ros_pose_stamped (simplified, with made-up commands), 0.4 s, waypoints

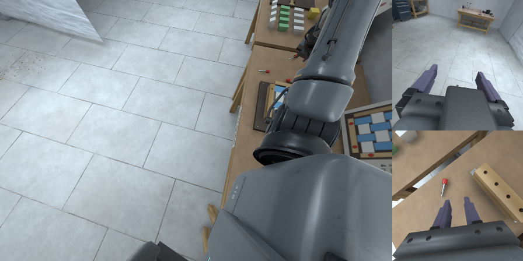R -37 -916 79, -16 -50 -85, -96 29 1, 32. L 566 425 322, 88 31 -35, 32 -95 -2, 94. Base. Head -62 69. Camera 186 -49 619, 17 -32 -93, -88 -47 0
right_pose: {position: {x: -0.0371, y: -0.9159, z: 0.0790}, orientation: {x: 0.574, y: -0.772, z: 0.158, w: 0.223}}
right_gripper: {position: 0.0319}
left_pose: {position: {x: 0.5662, y: 0.4250, z: 0.3221}, orientation: {x: -0.811, y: -0.129, z: -0.561, w: 0.101}}
left_gripper: {position: 0.0940}
base: {forward: 0.0000, left: 0.0000, turn_left: 0.000}
head: {pan: -1.083, tilt: 1.200}

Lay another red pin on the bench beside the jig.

right_pose: {position: {x: -0.0225, y: -0.9987, z: 0.0670}, orientation: {x: 0.419, y: -0.843, z: 0.150, w: 0.303}}
left_pose: {position: {x: 0.5661, y: 0.4252, z: 0.3220}, orientation: {x: -0.811, y: -0.129, z: -0.561, w: 0.101}}
base: {forward: 0.0002, left: -0.0001, turn_left: 0.000}
